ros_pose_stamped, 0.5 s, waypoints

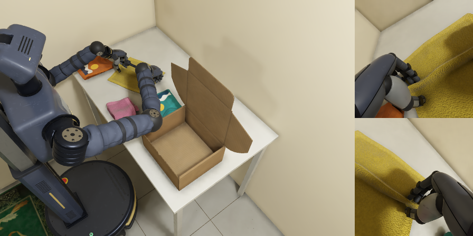R 587 154 797, -2 11 -99, 89 45 3, 15, tips 15 26 125, 21 55 125, 4 58 125, -13 53 122, -28 61 110. L 516 334 797, 6 -9 -99, -96 -29 -3, 31, tips 15 -12 124, 21 -56 126, 4 -60 125, -12 -54 122, -28 -61 110. Base. Camera 79 -804 1933, 34 48 -81, 81 -58 0
right_pose: {position: {x: 0.5869, y: 0.1539, z: 0.7973}, orientation: {x: -0.522, y: -0.851, z: -0.041, w: 0.038}}
right_gripper: {position: 0.0155}
right_thumb: {thumb_x: 0.0149, thumb_y: 0.0265, thumb_z: 0.1246}
right_index: {index_x: 0.0212, index_y: 0.0555, index_z: 0.1254}
right_middle: {middle_x: 0.0040, middle_y: 0.0584, middle_z: 0.1250}
right_ring: {ring_x: -0.0126, ring_y: 0.0535, ring_z: 0.1215}
right_little: {little_x: -0.0276, little_y: 0.0606, little_z: 0.1095}
left_pose: {position: {x: 0.5157, y: 0.3342, z: 0.7974}, orientation: {x: 0.802, y: -0.595, z: 0.052, w: 0.017}}
left_gripper: {position: 0.0307}
left_thumb: {thumb_x: 0.0150, thumb_y: -0.0123, thumb_z: 0.1243}
left_index: {index_x: 0.0207, index_y: -0.0562, index_z: 0.1257}
left_middle: {middle_x: 0.0042, middle_y: -0.0598, middle_z: 0.1253}
left_ring: {ring_x: -0.0121, ring_y: -0.0543, ring_z: 0.1216}
left_little: {little_x: -0.0279, little_y: -0.0615, little_z: 0.1096}
base: {forward: 0.0000, left: 0.0000, turn_left: 0.000}

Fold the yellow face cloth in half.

right_pose: {position: {x: 0.5876, y: 0.1531, z: 0.7926}, orientation: {x: -0.522, y: -0.851, z: -0.040, w: 0.038}}
right_gripper: {position: 0.0000}
right_thumb: {thumb_x: 0.0149, thumb_y: 0.0370, thumb_z: 0.1247}
right_index: {index_x: 0.0213, index_y: 0.0470, index_z: 0.1250}
right_middle: {middle_x: 0.0040, middle_y: 0.0493, middle_z: 0.1251}
right_ring: {ring_x: -0.0126, ring_y: 0.0468, ring_z: 0.1218}
right_little: {little_x: -0.0278, little_y: 0.0491, little_z: 0.1096}
left_pose: {position: {x: 0.5158, y: 0.3345, z: 0.7935}, orientation: {x: 0.802, y: -0.595, z: 0.051, w: 0.018}}
left_gripper: {position: 0.0219}
left_thumb: {thumb_x: 0.0149, thumb_y: -0.0115, thumb_z: 0.1243}
left_index: {index_x: 0.0208, index_y: -0.0464, index_z: 0.1242}
left_middle: {middle_x: 0.0042, middle_y: -0.0516, middle_z: 0.1251}
left_ring: {ring_x: -0.0121, ring_y: -0.0468, ring_z: 0.1220}
left_little: {little_x: -0.0270, little_y: -0.0499, little_z: 0.1097}
